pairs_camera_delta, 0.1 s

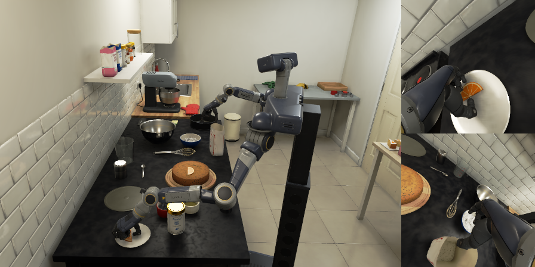R 56 -85 1953, -3 92 39, -100 -5 4, 50, tips 15 2 124, 15 91 125, 6 44 74, -10 40 66, -22 39 59. L -319 454 1304, -3 92 40, 96 -9 26, 28, tips 16 -17 107, 16 -77 108, 6 -43 74, -10 -40 66, -22 -39 59. Base. Camera 948, 3 -92 -40

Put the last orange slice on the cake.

R: position x=+0 y=+0 z=+0 grip=+1 thumb thumb_x=+0 thumb_y=+0 thumb_z=+0 index index_x=+0 index_y=+0 index_z=+0 middle middle_x=+0 middle_y=+0 middle_z=+0 ring ring_x=+0 ring_y=+0 ring_z=+0 little little_x=+0 little_y=+0 little_z=+0 | L: position x=+0 y=+2 z=+1 thumb thumb_x=+0 thumb_y=+0 thumb_z=+0 index index_x=+0 index_y=+0 index_z=+0 middle middle_x=+0 middle_y=+0 middle_z=+0 ring ring_x=+0 ring_y=+0 ring_z=+0 little little_x=+0 little_y=+0 little_z=+0 | base forward=+0 left=+0 turn_left=+0.0
